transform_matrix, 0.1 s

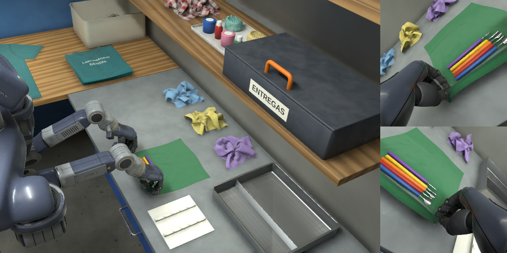R 461 80 34, -5 -1 -100, 99 11 -5, 0, tips 14 48 121, 25 52 125, 3 55 125, -12 49 122, -28 50 109. L 454 299 36, -4 -1 -100, -100 5 4, 0, tips 16 -46 124, 21 -59 125, 3 -47 125, -13 -48 122, -27 -51 109. Base. Camera 99 -885 1126, 37 69 -62, 89 -44 4
right matrix: -0.107 0.993 -0.050 0.461 0.994 0.107 -0.007 0.080 -0.002 -0.050 -0.999 0.034; gripper: 0.000; thumb: 0.014 0.048 0.121; index: 0.025 0.052 0.125; middle: 0.003 0.055 0.125; ring: -0.012 0.049 0.122; little: -0.028 0.050 0.109
left matrix: -0.051 -0.998 -0.043 0.454 -0.999 0.051 -0.005 0.299 0.008 0.043 -0.999 0.036; gripper: 0.000; thumb: 0.016 -0.046 0.124; index: 0.021 -0.059 0.125; middle: 0.003 -0.047 0.125; ring: -0.013 -0.048 0.122; little: -0.027 -0.051 0.109
base: 0.000 0.000 0.000

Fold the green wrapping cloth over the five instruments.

right matrix: -0.107 0.990 -0.087 0.466 0.994 0.107 -0.010 0.080 0.000 -0.088 -0.996 0.037; thumb: 0.019 0.068 0.110; index: 0.020 0.037 0.118; middle: 0.004 0.046 0.121; ring: -0.012 0.048 0.122; little: -0.028 0.051 0.109
left matrix: -0.051 -0.996 -0.079 0.458 -0.999 0.052 -0.002 0.299 0.006 0.079 -0.997 0.039; thumb: 0.019 -0.075 0.108; index: 0.020 -0.044 0.119; middle: 0.005 -0.040 0.121
